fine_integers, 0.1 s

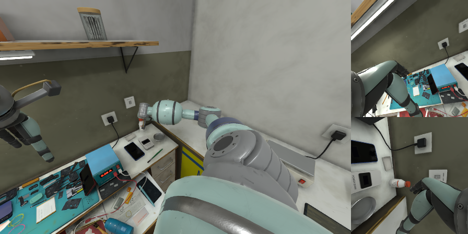R 583 -551 191, -4 -72 -69, 99 5 -12, 96, tips 15 -12 123, 21 106 124, 4 106 125, -13 107 122. L 501 -71 415, 0 0 -100, -100 0 0, 96, tips 15 12 123, 21 -106 124, 4 -106 125, -13 -107 122. Camera 96 -76 653, 42 -71 -56, -85 -52 1
58332,-55104,19076,16847,18627,-8355,9600,1496,-1204,12306,2109,10565,12424,395,10633,12532,-1254,10670,12162,50063,-7121,41467,-22226,22185,6,9600,1504,1196,12310,2112,-10564,12424,396,-10617,12530,-1257,-10691,12154

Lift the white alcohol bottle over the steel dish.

60883,-52623,17407,14746,18018,-9370,9600,1492,-1200,12307,2113,10562,12425,393,10631,12533,-1256,10666,12164,50025,-7101,41474,-22227,22189,-1,9600,1504,1196,12310,2112,-10563,12425,396,-10617,12530,-1257,-10692,12153
